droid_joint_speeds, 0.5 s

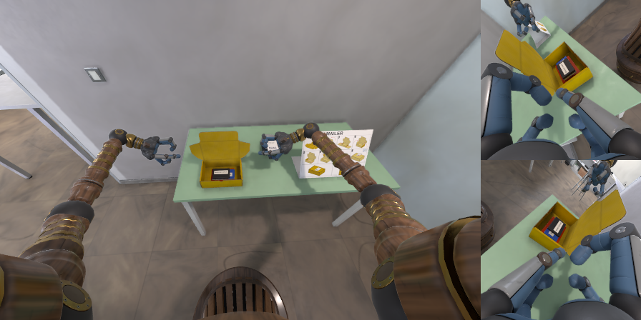R joints 51 55 -76 75 113 -77 17, 741 -161 204, -4 87 -48, 99 -2 -11, 15, tips 0 0 179, 34 0 132, 0 34 132, -34 0 132. L joints 53 56 -65 61 109 -94 7, 743 309 204, -5 -87 -48, -99 -1 11, 14, tips 0 -1 178, 34 0 132, 0 -34 132, -34 0 132. Torso joints 422. Base. Camera 116 -4 864, 66 -4 -75, -6 -100 0

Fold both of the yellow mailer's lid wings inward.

[-0.12, -0.11, 0.12, -0.25, 0.24, 0.06, 0.32, 0.92, 0.000, 0.000, 0.000, 0.000, 0.000, 0.000, 0.000, 0.000, 0.000, 0.000, 0.000, 0.000, -0.16, -0.03, 0.07, -0.34, 0.29, 0.05, 0.34, 0.93, 0.000, 0.000, 0.000, 0.000, 0.000, 0.000, 0.000, 0.000, 0.000, 0.000, 0.000, 0.000, 0.001, 0.000, 0.000, 0.000]
